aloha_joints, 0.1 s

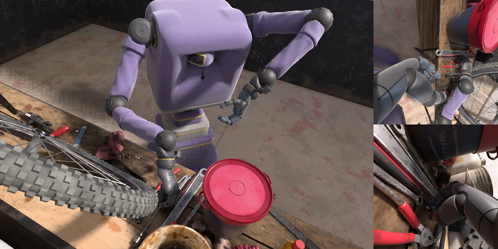R joints 48 32 -41 87 7 -66 13, 654 -312 29, 23 -48 -85, 96 27 11, 9, tips 16 27 106, 26 51 107, 7 51 107. L joints 126 24 -131 114 -15 2 -80, 477 -42 212, 0 -100 -1, -27 -1 96, 34, tips 17 -15 105, 26 -65 106, 7 -65 106. Torso joints 292. Camera 1004 -402 757, -65 27 -71, 32 94 7
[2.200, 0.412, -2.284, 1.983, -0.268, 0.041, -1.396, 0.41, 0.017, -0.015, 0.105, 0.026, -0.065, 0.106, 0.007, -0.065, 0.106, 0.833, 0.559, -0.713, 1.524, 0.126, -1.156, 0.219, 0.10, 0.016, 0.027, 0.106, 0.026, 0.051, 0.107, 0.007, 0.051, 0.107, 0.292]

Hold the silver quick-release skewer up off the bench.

[2.200, 0.412, -2.284, 1.982, -0.268, 0.041, -1.396, 0.42, 0.017, -0.015, 0.105, 0.026, -0.066, 0.106, 0.007, -0.066, 0.106, 0.833, 0.560, -0.712, 1.523, 0.126, -1.155, 0.218, 0.00, 0.019, 0.032, 0.104, 0.026, 0.047, 0.105, 0.007, 0.048, 0.105, 0.292]
